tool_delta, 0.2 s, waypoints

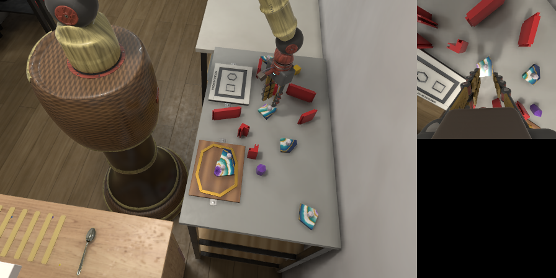R 247 853 690, 0 100 -1, 53 0 -85, 33. Base. Camera 1792, 0 86 51, 100 0 0

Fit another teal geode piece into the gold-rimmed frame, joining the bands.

R513495507500501499500 B500500500
